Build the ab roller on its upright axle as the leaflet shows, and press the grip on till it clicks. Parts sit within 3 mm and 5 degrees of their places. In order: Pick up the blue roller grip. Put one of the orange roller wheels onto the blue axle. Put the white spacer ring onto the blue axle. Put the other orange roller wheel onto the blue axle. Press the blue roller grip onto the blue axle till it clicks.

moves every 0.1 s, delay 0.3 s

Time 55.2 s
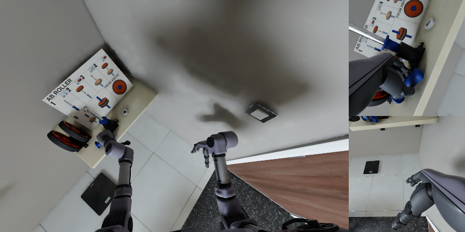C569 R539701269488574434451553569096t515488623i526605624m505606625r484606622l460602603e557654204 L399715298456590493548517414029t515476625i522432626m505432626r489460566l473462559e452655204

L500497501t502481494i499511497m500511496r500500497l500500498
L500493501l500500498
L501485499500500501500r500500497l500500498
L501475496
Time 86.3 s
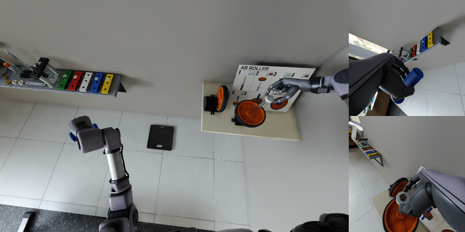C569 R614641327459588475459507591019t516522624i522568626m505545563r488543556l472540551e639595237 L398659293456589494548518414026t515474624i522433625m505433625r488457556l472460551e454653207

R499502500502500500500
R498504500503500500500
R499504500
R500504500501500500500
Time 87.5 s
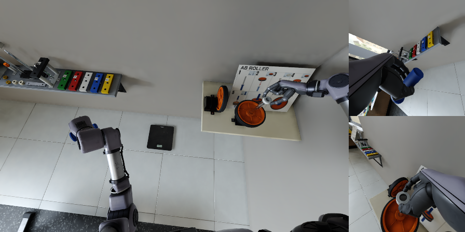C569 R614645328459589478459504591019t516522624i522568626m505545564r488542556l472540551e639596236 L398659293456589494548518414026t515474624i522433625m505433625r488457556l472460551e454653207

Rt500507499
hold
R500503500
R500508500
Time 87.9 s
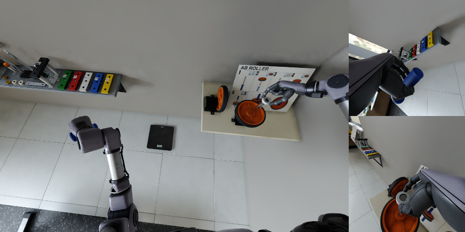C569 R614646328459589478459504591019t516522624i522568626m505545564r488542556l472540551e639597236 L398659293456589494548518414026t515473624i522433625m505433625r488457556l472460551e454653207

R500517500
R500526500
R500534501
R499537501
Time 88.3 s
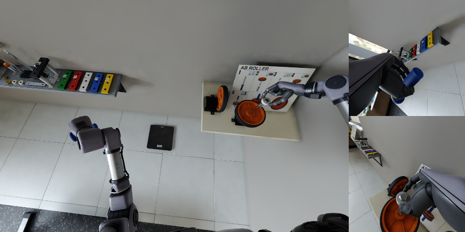C569 R614648328459589478459504591019t515522624i522568626m505545564r488542556l472540551e639598236 L398659293456589494548518414026t515473624i522433625m505433625r488457556l472460551e454653207

R499538500
R500539500
R500536500
R499531500t501509498i499491497m500500499
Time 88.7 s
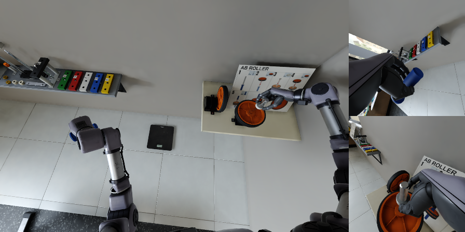C569 R614663328459588478459504591019t515522624i522568626m505545564r488542556l472540551e633609237 L398659293456589494548518414026t515473624i522433625m505433625r488457556l472460551e454653207

R499523500t502511498i499489497
R500514500t502509498i499491498r500501499l500500499
R500507500t502507499i500494499
hold
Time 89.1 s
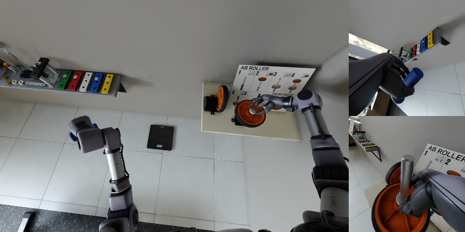C569 R614677328459588478459504591019t514522624i522567625m505545563r488542556l472540551e626618240 L398659293456589494548518414026t515473624i522433625m505433625r488457556l472460551e454653207

Rt501506499r500500501l500500501
Rm500500501
hold
hold
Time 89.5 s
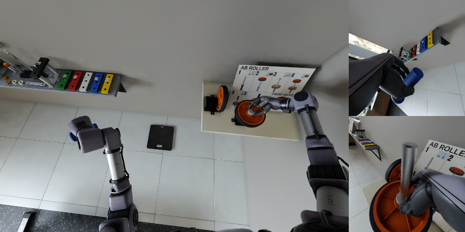C569 R613680328459589478459504591019t515523624i522568626m505545563r488543556l472540551e623620241 L398659293456589494548518414026t515473624i522433625m505433625r488457556l472460551e454653207

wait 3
R500499501t501504499i500496499
R501498501t500501500i500499500
R501497501t500499500i500501500
R501497501 Lt501481495i500510497m500510496
R502496501t500499500i500501500
R503494502t500499500i500501500
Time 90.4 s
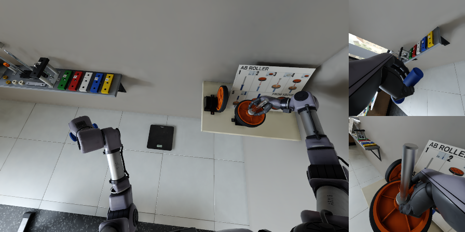C569 R614679328459589478459504591020t515522624i522568626m505545564r488543557l472540552e624620241 L398659293456589494548518414026t515473624i522433625m505433625r488457556l472460551e454653207

R505489503t500496500i500504500
R507485504t501492500i501509500m500499505r500498504l500499503
R508483505t501494500m500500506r500499505l500499504
R508483504t500497500m500500506r500499505l500499505
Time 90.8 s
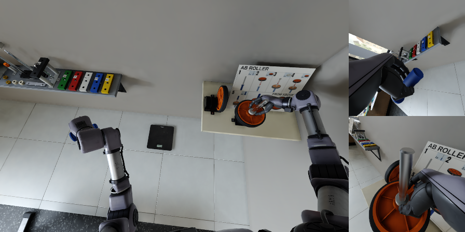C569 R614678328459589478459504591022t514520624i522570626m505545564r488543557l472540552e624619241 L398659293456589494548518414026t515474624i522433625m505433625r488457556l472460551e454653207

R506487503m500500505r500499505l500499504
R504492502m500499504l500499503
R501497501m500499503r500499503l500499502
R500499500
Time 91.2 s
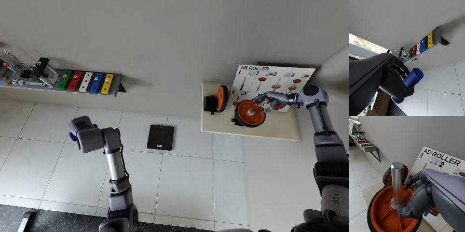C569 R618671330459589478459504591032t515514624i523578626m505544569r488542561l473539556e626616243 L398659293456589494548518414026t515474624i522433625m505433625r488457556l472460551e454653207

hold
hold
hold
Rt500498501i500504501m500500505r500499501
Rt500490501i501513501m500503521r500498514l501498506
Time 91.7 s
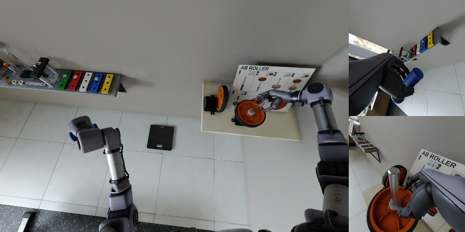C569 R619669331459589478459504591032t515514624i523579626m505543574r489540566l473538559e627614243 L398659293456589494548518414026t515474624i522433625m505433625r488457556l472460551e454653207

Rt500481500i502520500m500524542r500512541l500501527
Rt500478498i502518498m500555543r497542553l496525546
Rt501484497i501513497m500552527r495567538l489556539
Rt501492498i501507498m500538508l488558517
Rm500517500r498522500
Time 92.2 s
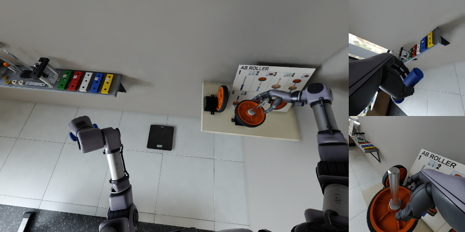C569 R619669331459589478459504591060t515500625i525596627m505555609r489543596l474535578e627614243 L398659293456589494548518414026t515474624i522433625m505433625r488457556l472460551e454653207

Rr499508498l497514495
Rm500503500l498507496
R501498501t500509502i499494501m500497500r500500499l500500501
R502494502502499498500t500512502i499491501m500492500r501494500l501495502
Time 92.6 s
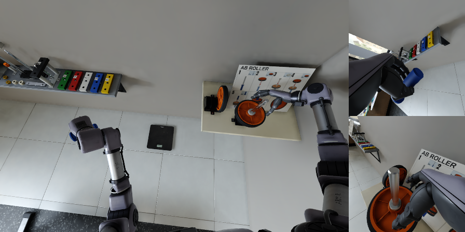C569 R619669331459589478459504591096t515488623i526605624m505605625r484602623l462596606e627615243 L398659293456589494548518414026t515474624i522433625m505433625r488457556l472460551e454653207

R503487504504498494500t500514501i499489501m500490500r501490500l502493504
R504477507506496490500t500512500i499490500m500489500r501490500l502493504
R504470509508494488500t499510500i499490500m500489500r501489500l502492503 Lt503480495
R501465509509493487500t499510500i499489500m500489500r501490500l502492502
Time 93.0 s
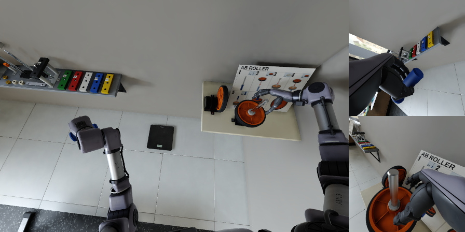C569 R619667331461590479458503591086t515498625i525597625m505601625r484601622l462596606e627614243 L398659293456589494548518414026t515474624i522433625m505433625r488457556l472460551e454653207

R497464508510492486500t500509500i499489500m500489500r501489500l501493500
R491464507511491487500i499490500m500490500r501489500l501494499
R485465506511490488500i500496500m500495500r500495500l501494499
R478466503510489489500t500503500i500497500m500495500r500495500l500499499
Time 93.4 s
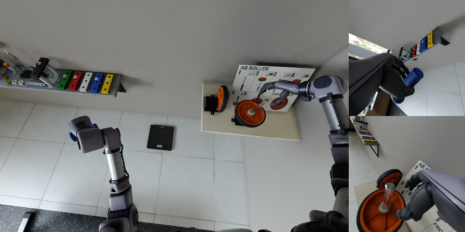C569 R621654335480597488451501587059t515511625i524584626m505587625r486587622l464584611e632609241 L398659293456590494548518414026t515474625i522433625m505433625r488457556l472460551e454653207

R473470500510488490500t500502500i500498500m500499500l500498500
R467475497510487492500t500499500i500499500r500499500l500501500
R462480494510486493500t500499500m500499500r500499500l500498500
R457486490510485495500t500501500m500498500
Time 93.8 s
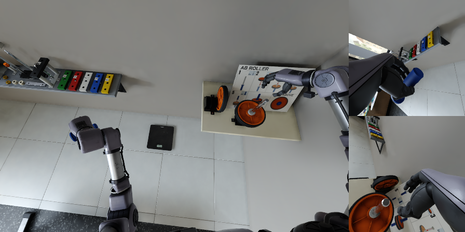C569 R614640338499600502438498578046t515516624i523577626m505578625r486578622l465579609e636602239 L398659293456589494548518414026t515474625i522433625m505433625r488457556l472460551e454653207

R456494488510484496500
R460507487510484497500
R465520488510484498500
R476533491511486497500
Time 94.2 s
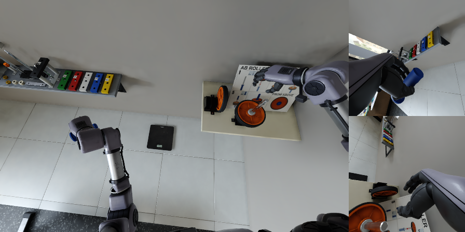C569 R598632335507598517423494563045t515516624i523576626m505577625r487577622l466577609e638598237 L398659293456589494548518414026t515474625i522433625m505433625r488457556l472460551e454653207

R486543496512488496500
R495549500513489494500
R500552502514490493500
R499551503514490492500
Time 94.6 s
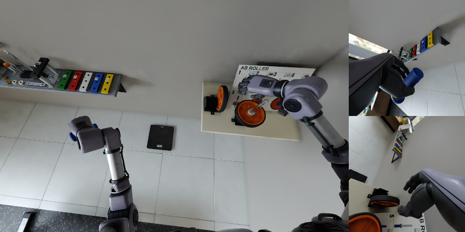C569 R585642331507594535410490543044t515517624i523576626m505576625r487577622l466577609e635607233 L398659293456589494548518414026t515474625i522433625m505433625r488457556l472460551e454653207

R495547503514489492500
R488543503514489492500
R484539504513490493500
R482535506511491494500
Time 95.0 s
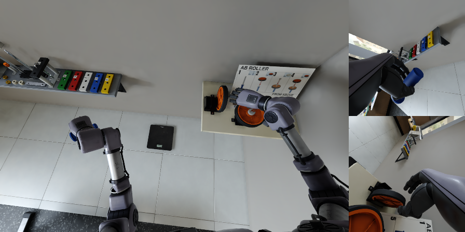C569 R584663333509584554404493527044t515517624i523576626m505576625r487577622l466577609e624625225 L398659293456589494548518414026t515474625i522433625m505433625r488457556l472460551e454653207

R486528509508494496500
R493522513504496497500
R497517513
R499511511
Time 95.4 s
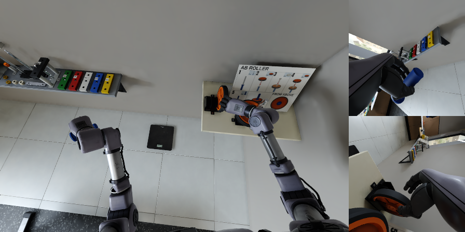C569 R578679336507572569401498512044t515517624i523576626m505576625r487577622l466577609e609638222 L398659293456589494548518414026t515474625i522433625m505433625r488457556l472460551e455653207

R500507506
R501503502
hold
hold
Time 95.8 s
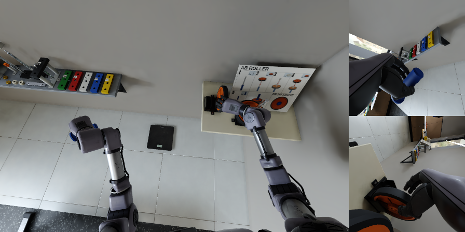C569 R576685341507571570400500510044t515517624i523576626m505576625r487577622l466577609e601643226 L398659293456589494548518414026t515474625i522433625m505433625r488457556l472460551e455653207

hold
Rt500502500i500497500m500498500r500497500l501497500
Rt500506500i499493500m500494500r501494500l501494500
Rt500509500i499491500m500491500r501491500l502491500
Rt500511500i499490500m500490500r501490500l502490500
Rt500511500i499494500m500490500l501495500
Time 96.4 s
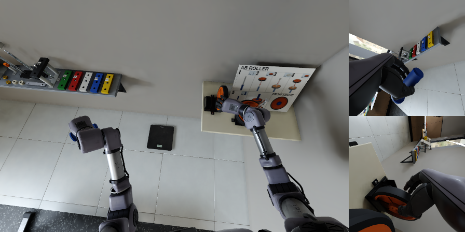C569 R576685341507571570400500510043t515518624i523576626m505576625r487576622l466576609e601643227 L398659293456589494548518414026t515474625i522433625m505433625r488457556l472460551e454653207

Rt500504500i499494500m500495500r500494500l501495500
Rt501510497i500494498m500498499r500498499l501495500
Rt502525491i499487495m500495497r500496499 Lt501480494i500510498m500509497
R500499501t504537484i499482493m500492496r500495498
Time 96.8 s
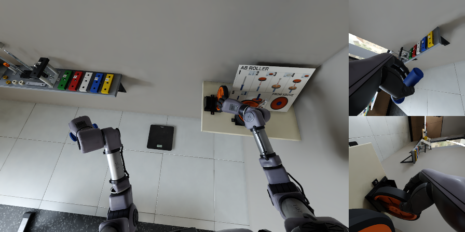C569 R576685341507571570400500510024t515527625i522566626m505566626r488566622l468565609e601643227 L398659293456589494548518414026t515474625i522433625m505433625r488457556l472460551e454653207

R500493501t504537483i498480492m500491496
R500486500t504537483i498479492m500490496
R500476500r500494498
R499468500501499499500t504535484
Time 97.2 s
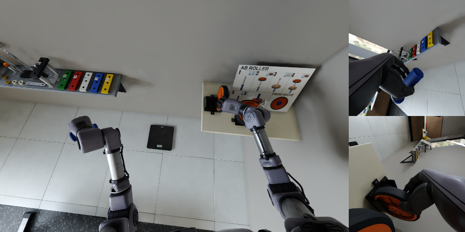C569 R577685341507571570400500510021t515529624i522565625m505565625r488565622l469561609e601643227 L398659293456589494548518414026t515474624i522433625m505433625r488457556l472460551e454653207

R496465498503497497500t504534485
R492468494504495494500t503532486i498480493m500491496
R489472491505494490500t503531487i498481493
R488474490507493487500t503530487i499482493
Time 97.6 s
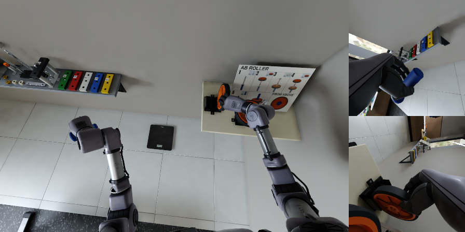C569 R576676341507571570400501509021t515529624i522565625m505565625r488565622l469561609e604641227 L398659293456590494548518414026t515474624i522433625m505433625r488457556l472460551e454653207

R491475491508493485500t503530488i499482494r500495498
R495474492509494484500
R500473495509496484500
R504474497509498484500
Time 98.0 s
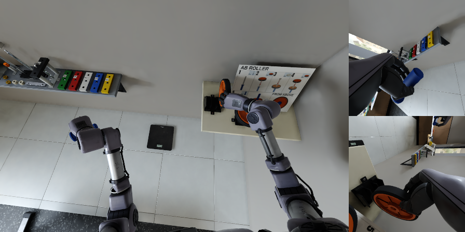C569 R572664338510564576401514502021t515529624i522565625m505565625r488565622l469561609e605640225 L398659293456589494548518414026t515474624i522433625m505433625r488457556l472460551e454653207

R508474500509499484500
R512476502509501484500
R514476503510502484500
R515477502509503484500
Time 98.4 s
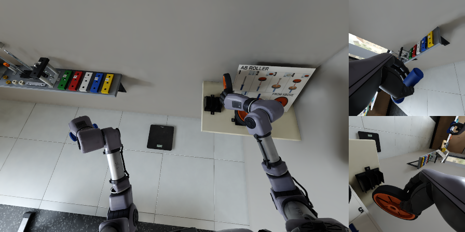C569 R572652336518551584407537498021t515529624i522565625m505565625r488565622l469560609e602642224 L398659293456589494548518414026t515474624i522433625m505433625r488457556l472460551e454653207

R516479501508504483500
R517480501508504483500
R517483498507504483500
R517485495506504482500 Lt503481495i500510497
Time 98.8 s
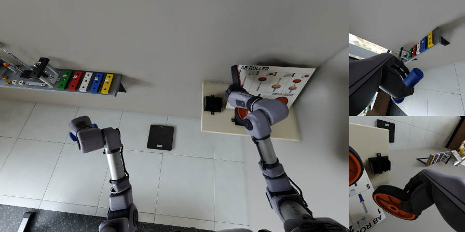C569 R578642336530534589418557506021t515529624i522565625m505565625r488565622l469560609e599644224 L398659293456589494548518414026t515474624i522433625m505433625r488457556l472460551e454653207

R516488492504504482500
R515491489502505481500
R514495485501505481500
R512499482499504482500
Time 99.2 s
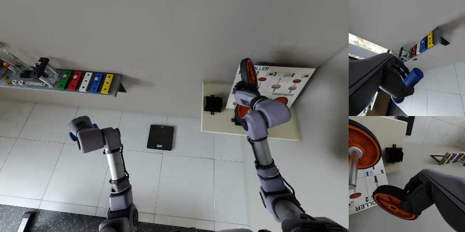C569 R586633336541517590435574516021t515529624i522565625m505565625r488565622l469560609e594646224 L398659293456590494548518414026t515474624i522433625m505433625r488457556l472460551e454653207

R512502478497504482500
R512504476495505482500
R512507475494505483500
R512509475493505484500
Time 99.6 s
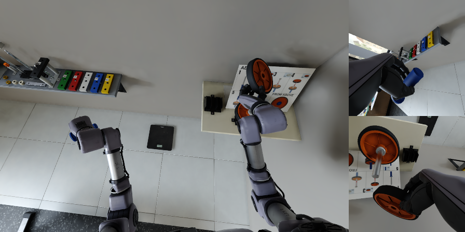C569 R592630330549504587458589519021t515529624i522565625m505565625r488565622l469560609e587649220 L398659293456589494548518414026t515474625i522433625m505433625r488457556l472460551e454653207

R512510475493505484500
R510511476492505485500
R507513481493504488500
R506514487496503492500
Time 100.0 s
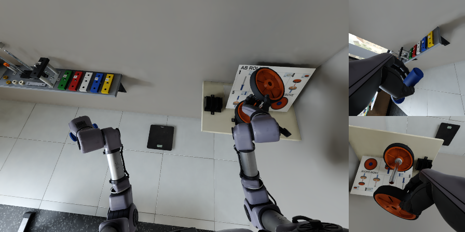C569 R598633319554499584482598513021t515529624i522565625m505565625r488565621l469560609e580651213 L398659293456589494548518414026t515474625i522433625m505433625r488457556l472460551e454653207

R503513493498501496500
R501510497
R500505500
hold
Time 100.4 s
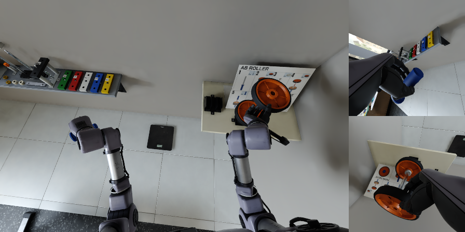C569 R601638311559497581500600503021t515529624i522565625m505565625r488564621l469560609e575652205 L398659293456589494548518414026t515474625i522433625m505433625r488457556l472460551e454653207

hold
hold
R501500500500500498500
R502502499500500497500
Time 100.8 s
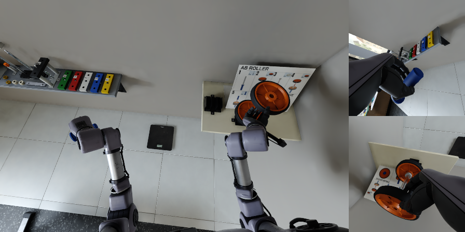C569 R601641310559497581501600503021t515529624i522565625m505565625r488564621l469560609e575652203 L398659293456589494548518414026t515474625i522433625m505433625r488457556l472460551e454653207

R502504499499500497500
R502504499
R501504500
R501504500
